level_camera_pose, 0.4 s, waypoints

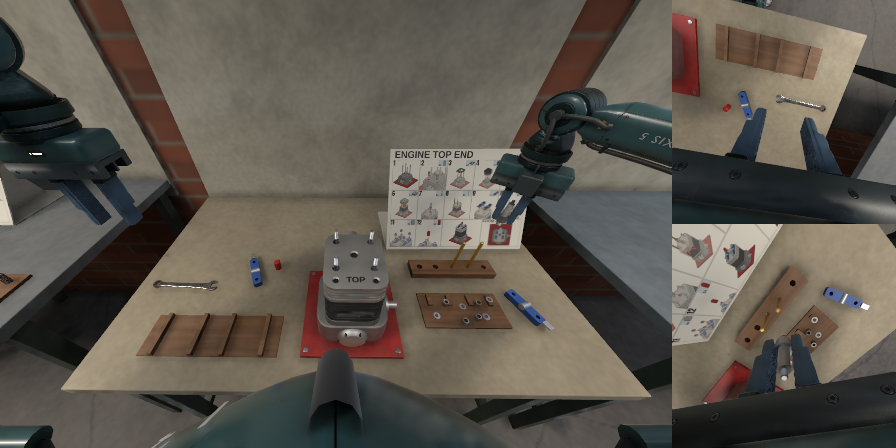R 367 307 379, 0 100 1, 79 0 -62, 18. L -333 212 263, 1 100 -1, -100 1 3, 40. Base. Head 0 41. Camera 528, 0 66 75, 100 0 0
R592577345500600501579500438018 L417553316501600499400501503040 B500500500 E500500

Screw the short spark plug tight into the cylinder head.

R568571338500600500599500484000
